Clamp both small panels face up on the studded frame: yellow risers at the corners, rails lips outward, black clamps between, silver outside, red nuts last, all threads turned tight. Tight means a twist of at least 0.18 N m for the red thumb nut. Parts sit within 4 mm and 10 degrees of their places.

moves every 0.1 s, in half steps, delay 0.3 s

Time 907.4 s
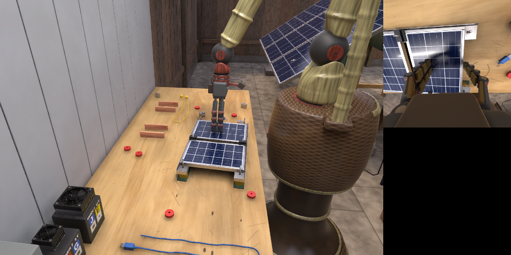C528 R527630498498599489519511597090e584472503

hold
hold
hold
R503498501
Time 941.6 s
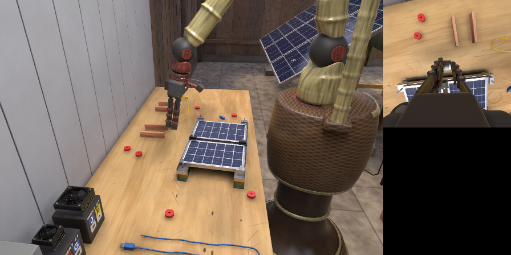C528 R484620476484599505526499596021e567476488

R529488383498494501500
R528492389498494501500
R527498399
R518502424497496499500
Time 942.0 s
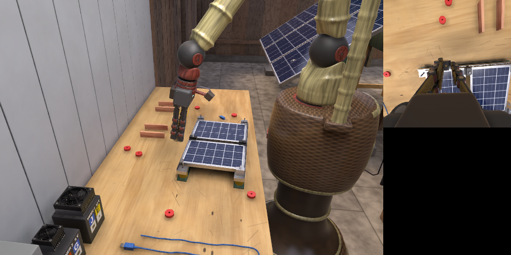C528 R490618451483598505522499598021e570476478

R513502451
R506500478
R503496494
hold
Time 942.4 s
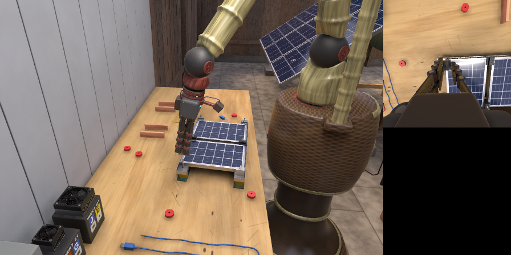C528 R494619434483599504519499598021e571478470

R501496502
hold
hold
hold
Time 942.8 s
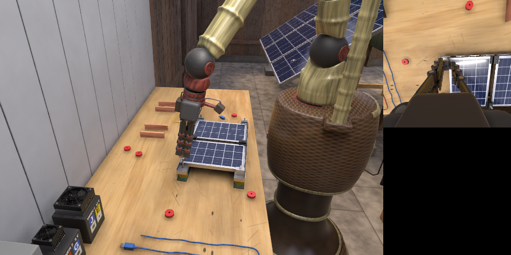C528 R494619433483599503519500598021e571478470

R502496503
hold
hold
hold
R503504501
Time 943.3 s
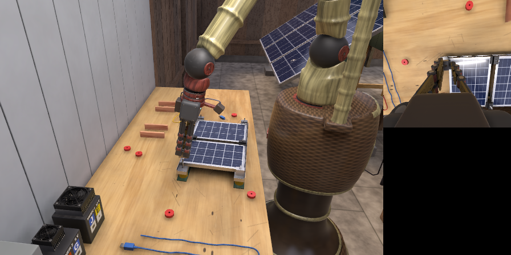C528 R494619433483599503519500598021e571478470

R501512502
R501516502
R500512500
R503506501
hold
